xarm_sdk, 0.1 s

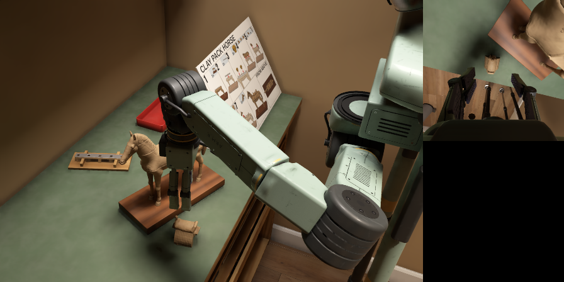R 541 213 150, 0 0 -100, 26 -96 0, 72. Base. Camera 228 809 792, 31 -74 -60, -91 -41 2
arm.set_servo_cartesian([540.9, 213.4, 150.4, 179.9, 0.1, 15.3])
arm.set_gripper_position(512)
base.move(0.0, 0.0, 0.0)

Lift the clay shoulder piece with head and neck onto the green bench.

arm.set_servo_cartesian([552.2, 202.5, 202.3, 180.0, 0.3, 23.1])
arm.set_gripper_position(534)
base.move(-0.1, 0.0, 0.0)
